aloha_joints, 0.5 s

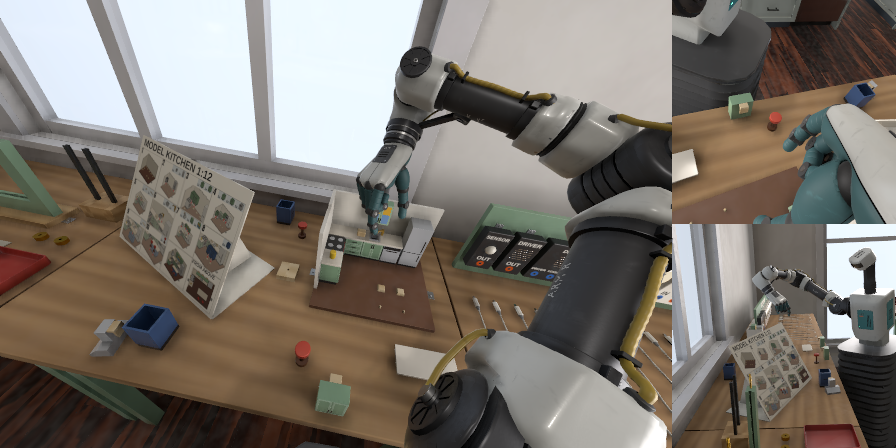R joints 23 117 101 156 -102 -61, 298 -406 262, -33 -5 -94, 10 99 -9, 45, tips 15 6 124, 15 87 125, 6 44 74, -10 40 66, -21 39 59. Torso joints 199. Base. Head -45 30. Camera 145 -70 503, 51 -61 -60, -70 -71 13
[0.405, 2.048, 1.767, 2.716, -1.780, -1.063, 0.46, 0.015, 0.006, 0.124, 0.015, 0.087, 0.125, 0.006, 0.044, 0.074, -0.010, 0.040, 0.066, -0.021, 0.039, 0.059, 0.199, 0.000, 0.000, 0.000, -0.787, 0.523]

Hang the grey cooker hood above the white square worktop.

[0.399, 2.063, 1.773, 2.725, -1.769, -1.066, 0.46, 0.015, 0.006, 0.124, 0.015, 0.087, 0.125, 0.006, 0.044, 0.074, -0.010, 0.040, 0.066, -0.021, 0.039, 0.059, 0.199, 0.015, 0.019, 0.006, -0.786, 0.523]
